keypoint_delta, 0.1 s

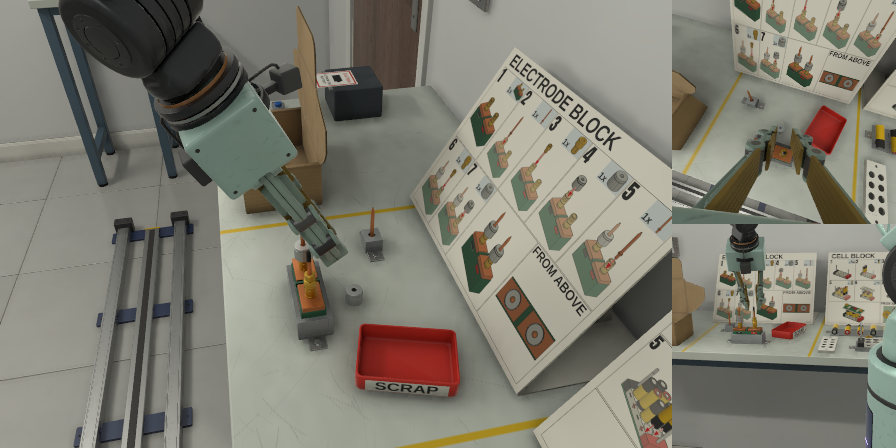R -21 435 518, 43 88 17, 37 0 -93, 28. Camera 574, -1 62 78, 100 1 0

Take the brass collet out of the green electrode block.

R485505494516490505516490505
